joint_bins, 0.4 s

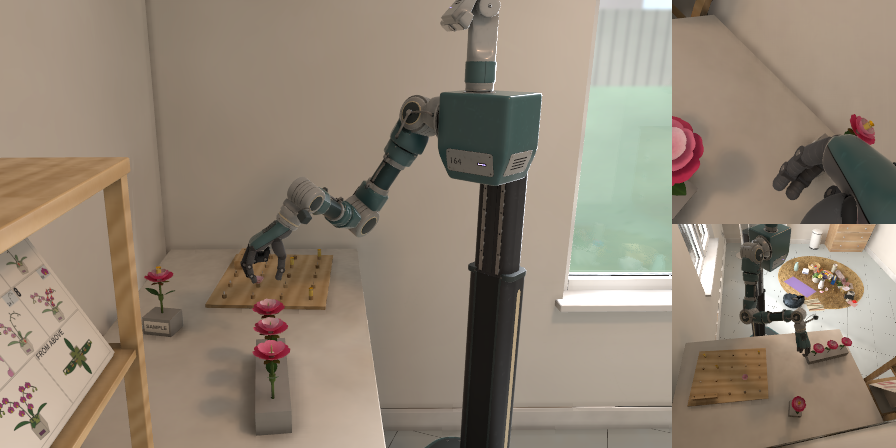R joints 14 27 -11 110 3 -91 46, 530 -269 187, 0 0 -100, 84 -54 0, 44, tips 15 17 125, 24 76 126, 7 76 125, -10 40 66, -21 39 60. Torso joints 849. Base. Camera 1375 856 727, -67 -69 -28, -72 69 0

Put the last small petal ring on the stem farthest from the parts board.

77 159 170 138 169 170 104 118 128 128 128 128 128 128 128 128 128 128 128 128 128 128 128 128 128 128 128
